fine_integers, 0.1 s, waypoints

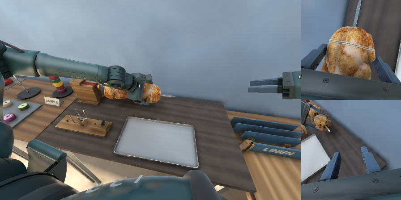R 582 -217 224, 30 83 -46, 94 -34 0, 45. L 528 190 122, 61 -33 -72, -78 -11 -62, 100. Base. Camera 109 28 477, 70 25 -67, 34 -94 0
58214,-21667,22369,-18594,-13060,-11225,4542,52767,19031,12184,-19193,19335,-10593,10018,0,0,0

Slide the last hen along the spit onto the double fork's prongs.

58161,-21600,22410,-18573,-13211,-11341,4542,52634,19074,12383,-19224,19251,-10495,11000,28,1,-1
